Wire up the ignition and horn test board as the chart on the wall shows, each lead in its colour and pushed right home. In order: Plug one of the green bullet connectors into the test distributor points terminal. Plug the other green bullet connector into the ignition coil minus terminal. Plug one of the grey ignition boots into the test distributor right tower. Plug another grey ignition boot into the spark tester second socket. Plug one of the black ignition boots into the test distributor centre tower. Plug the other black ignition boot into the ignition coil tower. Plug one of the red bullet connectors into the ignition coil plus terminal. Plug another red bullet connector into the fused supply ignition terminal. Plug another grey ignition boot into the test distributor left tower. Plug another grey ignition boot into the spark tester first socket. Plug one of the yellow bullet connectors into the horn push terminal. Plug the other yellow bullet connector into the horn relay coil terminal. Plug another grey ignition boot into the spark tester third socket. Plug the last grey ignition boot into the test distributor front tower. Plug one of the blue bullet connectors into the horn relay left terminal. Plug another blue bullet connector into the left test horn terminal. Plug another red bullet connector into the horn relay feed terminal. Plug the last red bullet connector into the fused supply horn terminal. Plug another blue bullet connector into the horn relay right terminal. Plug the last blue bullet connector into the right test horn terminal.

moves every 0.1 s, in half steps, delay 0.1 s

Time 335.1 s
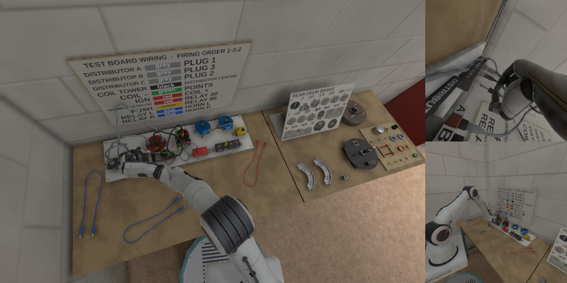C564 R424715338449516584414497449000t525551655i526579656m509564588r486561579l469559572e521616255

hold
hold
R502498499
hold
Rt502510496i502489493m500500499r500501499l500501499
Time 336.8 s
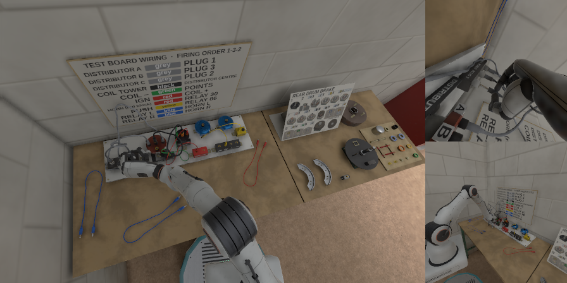C564 R424716337449520584414499449000t525551655i526579656m509564588r486562579l468560572e521614254

R502504499
R502506499
R501508498t501510496i502489494m500500501
R501506498
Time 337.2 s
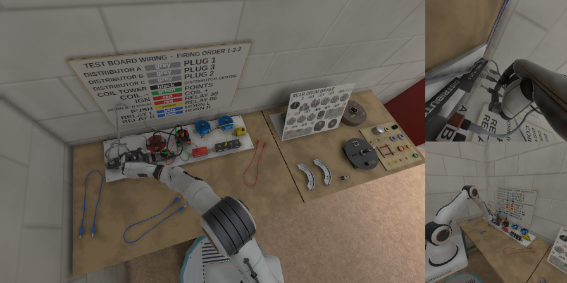C564 R424717337449520584414499449000t525551655i526579656m509564588r486562579l468560572e521615254

hold
Rt502510496
Rt502512495i503487492
Rt502514494i503485491
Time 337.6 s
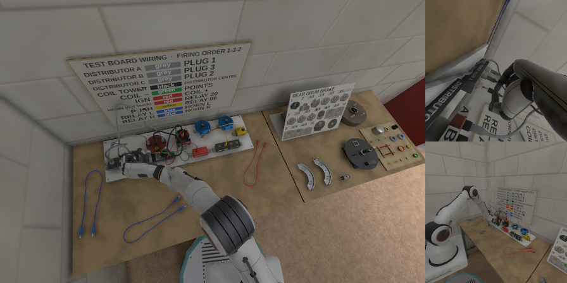C564 R424718337449520584414499449000t525551655i526579656m509564589r486562579l468560572e521616255

Rt503517492i504483489
R503500497t503519491i504481488
R503504497t503520490i504480487
R501508498
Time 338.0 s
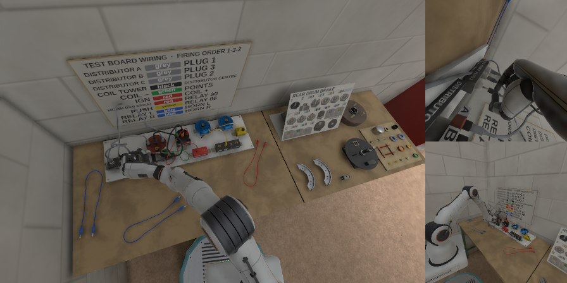C564 R424718337449520584414499449000t525551655i526579656m509564589r486562579l468560572e521616255

R503510497i504480487
R504512499
R504510501
R504510499
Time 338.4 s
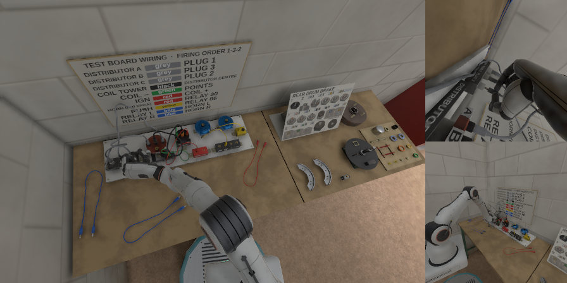C564 R424720337449520584414498449000t525552655i527579656m509564589r486562579l468560572e520617255

R506514498
R506518498
R506520498
R506522498
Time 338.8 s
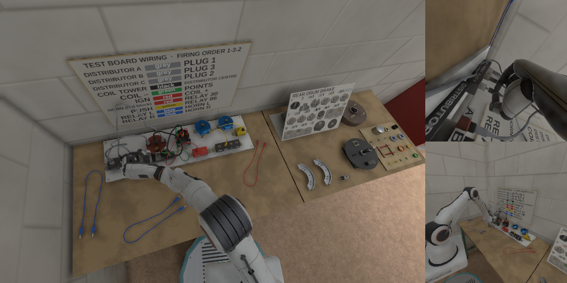C564 R424721337449519584414498448000t524552654i526579656m509564589r486562579l468560572e520618256

R506524498
R506522498
R506518498
R506518498
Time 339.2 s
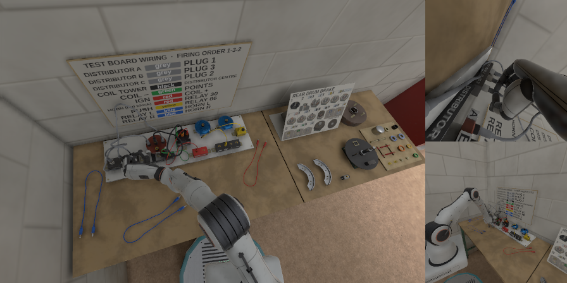C564 R424723337449520584414498448000t523552654i526579656m509564589r486562579l468560572e519620257

R506520498
R506524498
R506524498t504520489i504480488
hold
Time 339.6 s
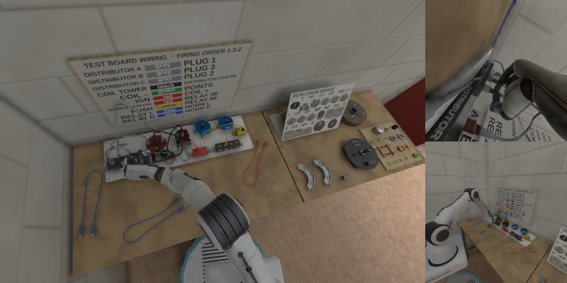C564 R424724337449519584414498448000t522552654i526579656m509564589r486562579l468560572e519621257

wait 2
R506514500t503510496i502489495
R509508502500500500500t501500500i500499500
R509506504t500499500i500501500
Rt500498500i500501500
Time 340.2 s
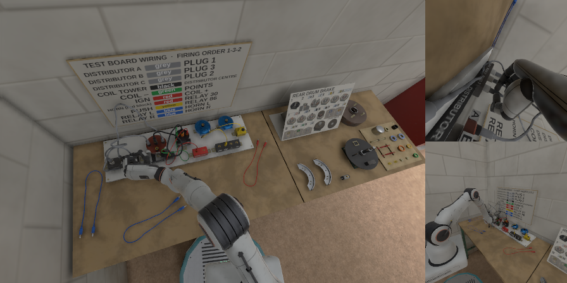C564 R424724337449520584414498448000t521552654i526580657m509564589r486562579l468560572e519621257

R508496498495500497500t500497500i500501499
R510490491487500491500t500497500i500501499
R513484482477500486500t501492500i499508498m500498506r500498505l501498504
R517476472470500484500t502494501i499508499m500499508l500499505
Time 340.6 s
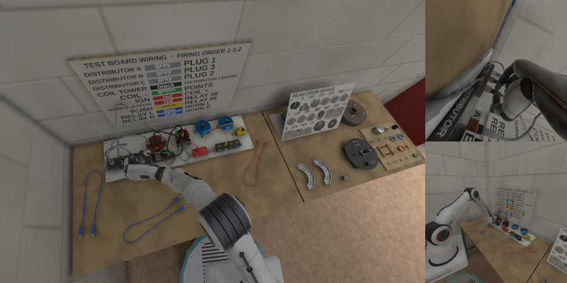C564 R426725336450525583414499448003t521549654i525584657m509564589r486562579l468560572e520618256

R524468460463500479500t502496501i499506500m500500508r500497509l501498504
R531462449460500476500t502499500i500501500m500500509r500500506l501498507
R539454439467502478500t501500500i500499500m500499507r499501505l501499505
R541452434475502484500m500500503r500500503
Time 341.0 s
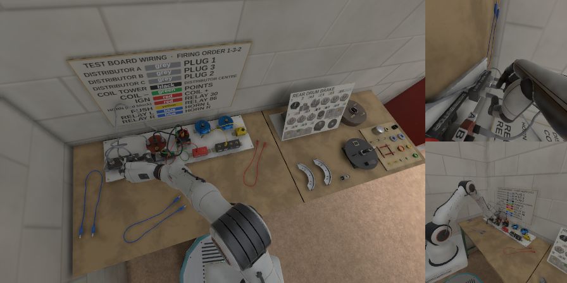C564 R431721328455552573414498448012t523543655i524591656m509563599r486559588l469557578e527605248

R535458442485500492500m500500503r500499502l501500502
R530470460495498495500r500499502
R544490473498488494500r500499502l500499502
R567510479499478490500l500499502
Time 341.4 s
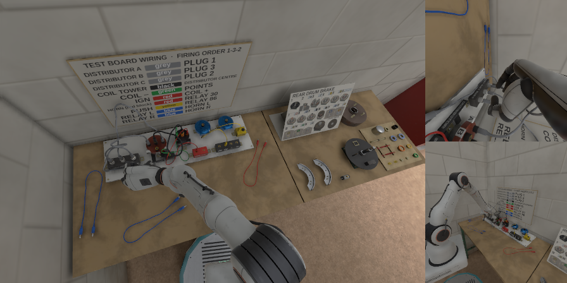C564 R439713316460563567414499449012t524543655i525591656m509562605r486559591l470557583e534593237

R585534492500470485500r500499502
R595552504498462480500
R596562510498460478500
R594562515496460478500l501500500
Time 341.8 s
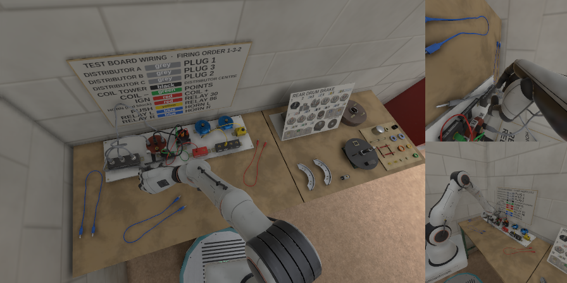C564 R455720313453567558428508431012t524543655i525591656m509562605r486558594l469556584e540593242

R575562522496466478500
R549558534497474482500
R516548535497484488500
R494532529
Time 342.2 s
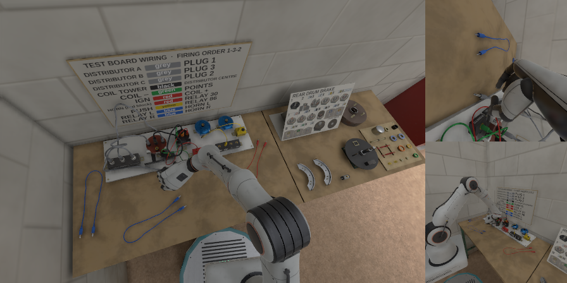C564 R471733318449574544449515415012t524543655i525591656m509562605r486557594l470556584e543602254

R490514515
hold
hold
hold
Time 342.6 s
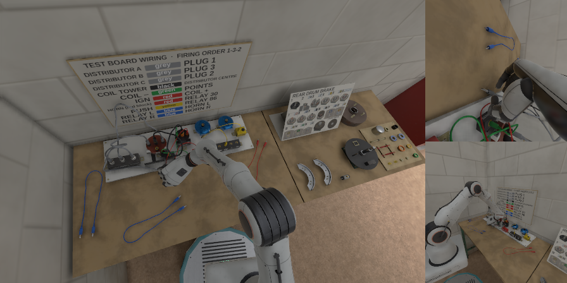C564 R470738322450576542452515414012t524543655i525591656m509562605r486557594l470556584e541607258

hold
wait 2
R498500501t501498500i500501500
R494502502
R492504502500498500500t500499500
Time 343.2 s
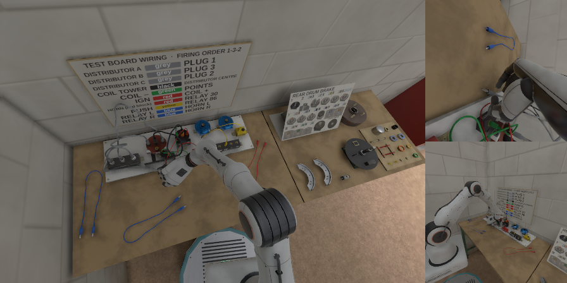C564 R469738322450576542452516414012t524543655i525591656m509562605r486557594l470556584e541607258

R494502502
R494502502501498502500
R494504502501498502500
R492506502
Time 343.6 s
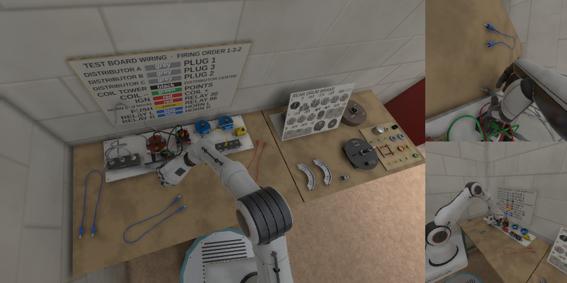C564 R467739323449576541453516413014t524542655i525592656m509562605r486557594l470556584e540609259

R494506502500498500500
R496506501
R497506503
R496508501
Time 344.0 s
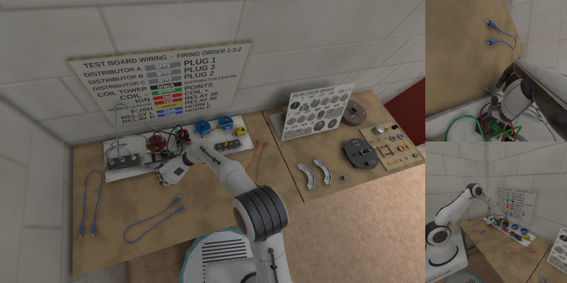C564 R466741324449576540454515413014t524542655i525592656m509562605r486557594l470556584e538611261

R499510498
R501508498
R502508499
R502508499
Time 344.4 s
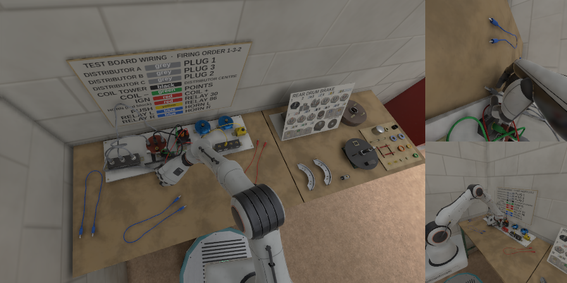C564 R465743324449576540454515413014t524542655i525592656m509562605r486557594l470556584e538613262

R502498499
R501496498
hold
hold
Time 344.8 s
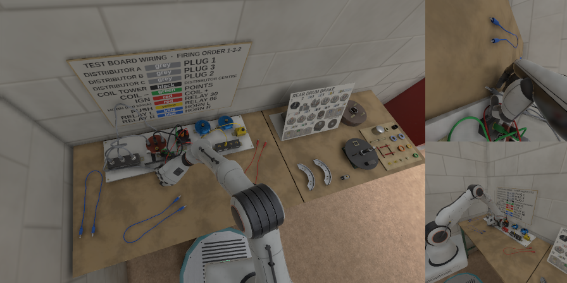C564 R465743324449576540454515413013t524542654i525592656m509562605r486557594l470556584e538613262

hold
Rt501500500
hold
hold
R501500498
Rt501499500
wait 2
Rt500503500i500497500
Rt500505500i500495500
hold
R502498499i501495500
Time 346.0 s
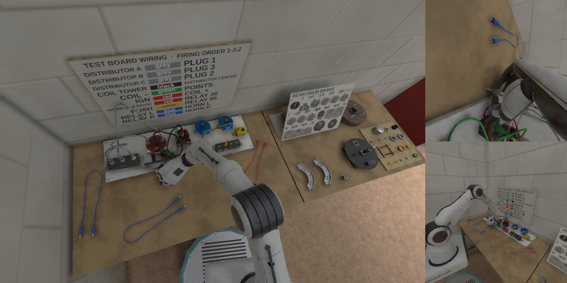C564 R465744324449576540454515413009t524545654i525588657m509562605r486557594l470556584e538613262

Rt500502500i501495500
Ri501495500
Rt500503500i500495500
Rt500503501i499500500
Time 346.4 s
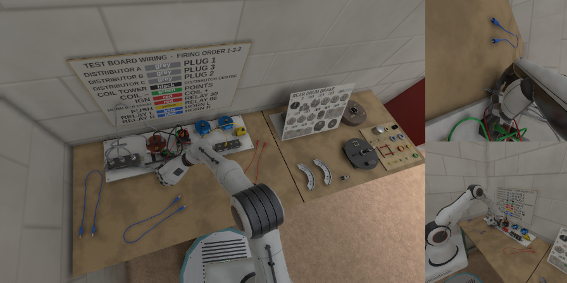C564 R465744324449576540454515413004t524548654i526583657m509562605r486557594l470556584e538613262

Rt500504501i500501500
Rt500504500
Rt500504500
Rt500499500i500499500
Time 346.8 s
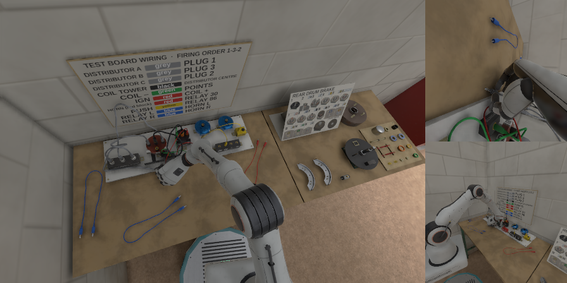C564 R465744324449576540454515413000t524552655i526584657m509562605r486557594l470556584e538613262

Rt501504498i501494498m500500498r500500498l500500499
Rt501508495i501490495m500499495r500500496l501500496
Rt501507496i501492496r500500496
Rt501507496i501492496m500500495r500500496l501501496
